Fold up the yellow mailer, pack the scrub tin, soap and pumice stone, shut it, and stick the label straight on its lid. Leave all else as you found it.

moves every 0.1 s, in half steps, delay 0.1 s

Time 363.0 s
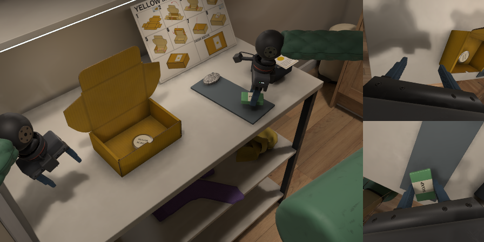C544 R553700481487599502514500599048e684642450 L415689397525594523570466563080e372658262

hold
hold
hold
hold
hold
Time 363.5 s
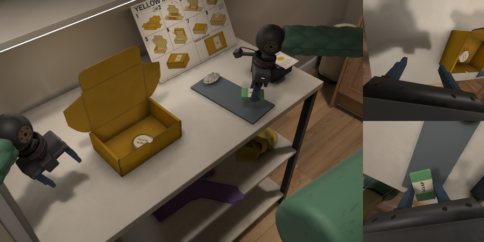C544 R553698481487599502514500599048e684641450 L415690397525594523570466563080e372658262

R499496496
hold
hold
hold
R468480486e465476518
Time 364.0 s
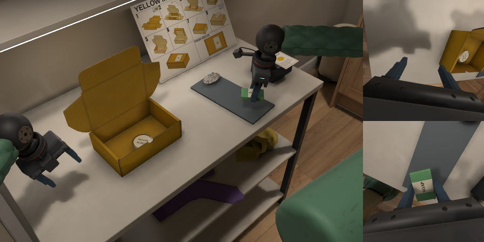C544 R553697481487599502514500599048e683641450 L415689397525594523570466563080e372658262

R435466473e435452528
R408464463e412444537
R401478460e406454539
R397484457e398456538
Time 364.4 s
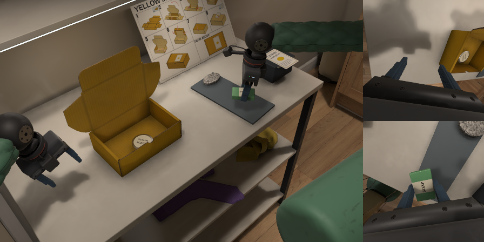C544 R540693476487599502514500599048e669632456 L415690397525594523570466563080e372657262

R397486457e393458535
R401486458e394464531
R401486458e391466528
R401488458e391470524
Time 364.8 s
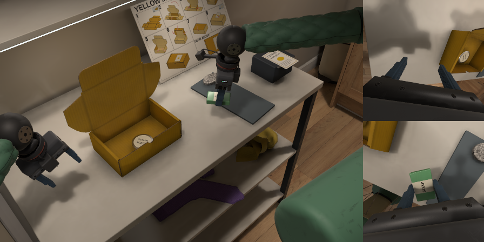C544 R521691468487599502514500599048e654625461 L415690397525594523570466563080e372657262

R399488458e385470519
R399488458e389476516
R399488458e384480513
R399488458e385482508
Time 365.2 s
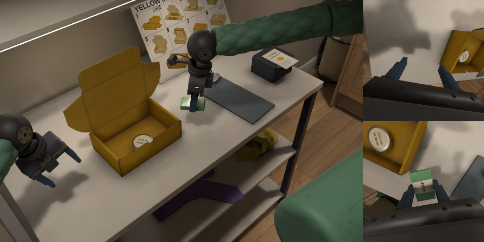C544 R500689460487599502514500599048e632618464 L415690396525594523570466563080e372657262

R401488458500502502500e386482502
R401488458500516502500e382478495
R403488459500532502500e383476488
R401488458500544502500e377472481
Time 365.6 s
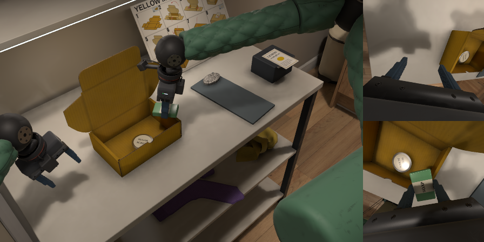C544 R478687452487599502518500598048e610612464 L415690396525594523570466563080e372657262

R401490458500550502500e378472473
R401490458500554500500e374472466
R405494459500558500500e375476461
R412502462500552502500e384486464
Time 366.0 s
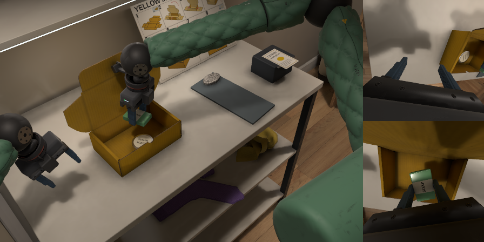C544 R457686443489599506550500586048e586605458 L415690396525594523570466563080e372658262

R421518466502544502500e393500468
R453550480500526502500e421522486
R484576493e452540506
R504588501e471548517
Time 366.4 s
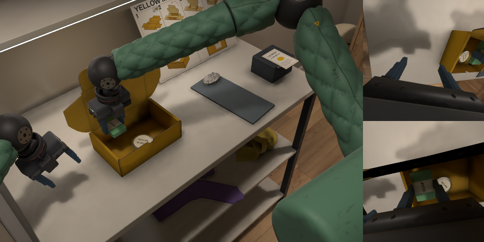C544 R441690436492599510574499567048e567602451 L415690396525594523570466562080e372657263

R506578501e472546514
R503564497
R502544498
R502524498
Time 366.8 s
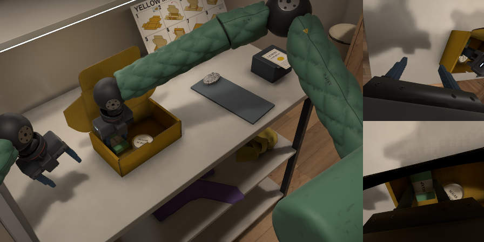C544 R441707437491599510574500567048e564609454 L415690397525594523570466563080e372657263

R504508499500500500510
hold
hold
hold
